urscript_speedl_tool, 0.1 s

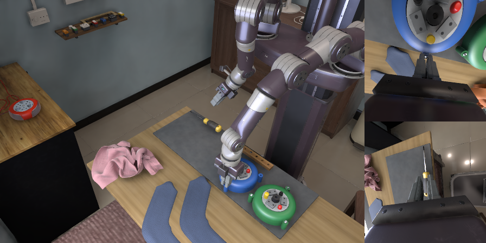R 153 848 1083, -49 87 10, 67 30 68, 16. L 164 913 680, -1 100 -1, 73 0 -69, 8. Base. Camera 976, 0 67 75, 100 0 0

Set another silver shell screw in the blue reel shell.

speedl(in_tool([0.000, 0.000, 0.000, 0.00, 0.00, 0.00]), a=5) # right
rq_move(214) # right
speedl(in_tool([-0.003, 0.002, -0.012, 0.00, 0.00, 0.00]), a=5) # left
rq_move(255) # left
set_base([0.000, 0.000, 0.00])
